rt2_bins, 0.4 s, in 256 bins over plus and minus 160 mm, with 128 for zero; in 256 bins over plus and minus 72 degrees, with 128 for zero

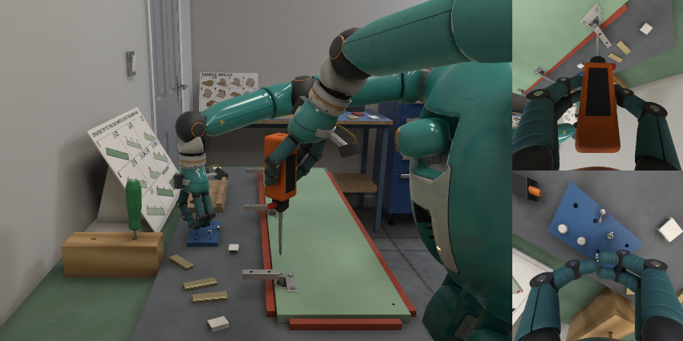R 623 -107 51, 1 0 -100, -64 77 -1, 0, tips 0 -9 129, 12 9 131, -12 6 129. L 440 142 251, 39 -36 -85, 67 74 -1, 35, tips 0 27 145, 12 -26 146, -12 -26 145. Base. Camera 498 859 461, -2 -96 -27, -100 2 1

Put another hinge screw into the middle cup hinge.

0 123 126 139 128 128 132 255 128 128 128 128 127 128 128 128 128 128 128 128 128 128 128 214 128 128 128 128 128 128 128 128 128 128 128 128
